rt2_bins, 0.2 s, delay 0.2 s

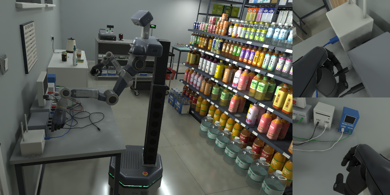R 439 -268 159, 0 34 -94, 100 0 0, 10, tips 17 29 106, 17 65 108, 7 44 74, -10 40 66, -22 39 60. L 570 489 31, 32 -9 -94, 21 -96 16, 0, tips 19 -36 106, 19 -56 108, 6 -45 62, -10 -44 55, -22 -42 50. Base. Camera 120 1638 752, -8 -93 -37, -99 5 10

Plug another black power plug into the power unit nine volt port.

0 128 128 128 128 128 128 228 128 128 128 128 128 128 128 128 128 128 128 128 128 128 128 130 128 128 127 127 128 255 128 128 128 128 128 128 128 128 128 128 128 128 128 128 128 128 128 128
